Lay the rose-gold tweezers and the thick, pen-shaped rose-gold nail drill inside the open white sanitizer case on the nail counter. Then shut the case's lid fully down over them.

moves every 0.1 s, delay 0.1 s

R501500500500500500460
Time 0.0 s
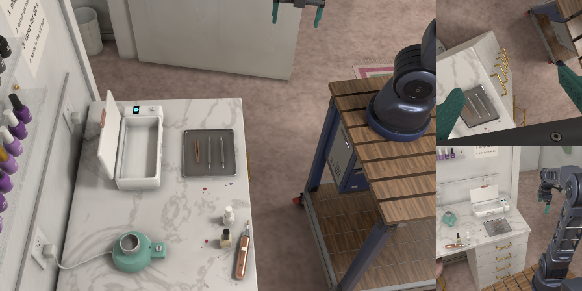C553 R556712522500600501599500485110e667601489

R497504498499500500460
R491510494498499500460
R482520488496498500500
R473528482494497500460
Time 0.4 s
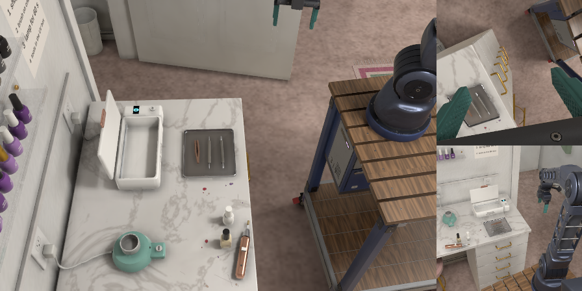C553 R554714521500600500599500485084e665601489

R465535478492497501460
R462539475491497501476
R460541474490497501500
R460541474490497500500
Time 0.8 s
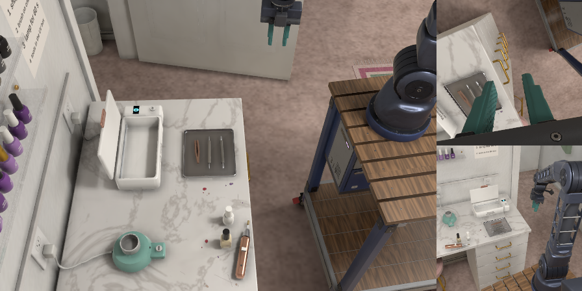C553 R540728512500599489599499489031e643600495

R459541474490496501500
R459541474491496501500
R460541475490497501500
R459541475490497501500
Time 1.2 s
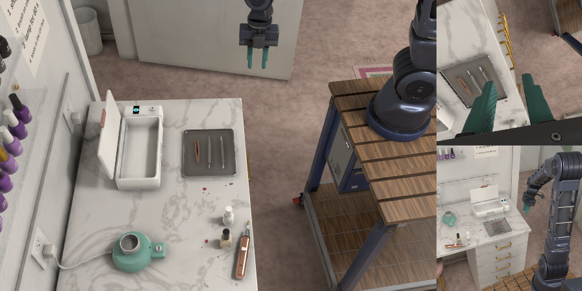C553 R527741504500598479600498494031e625602498

R459541475490497501500
R459541474491496501500
R460540474491496501500
R460540474491496501500
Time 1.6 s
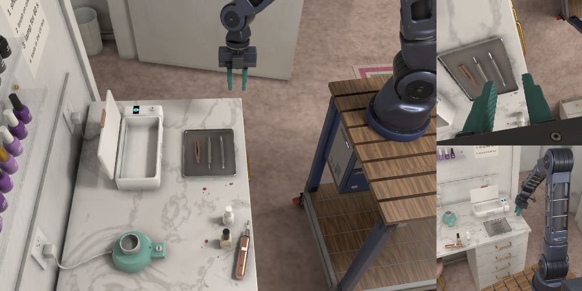C553 R512755495501595467600498498031e602608502

R460540475490497501500
R459541474490497500500
R460540475490497501500
R461539476491497501500
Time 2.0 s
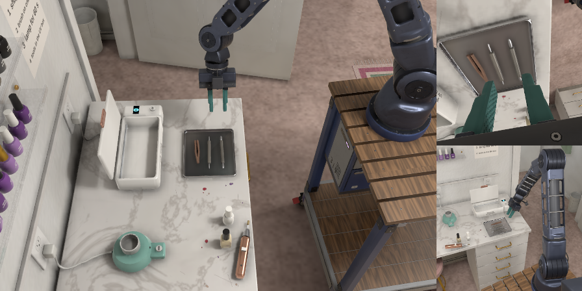C553 R497770486503590457600498503031e581619508

R465534478492497501500
R470529481493497501500
R478522486494498501500
R485516490
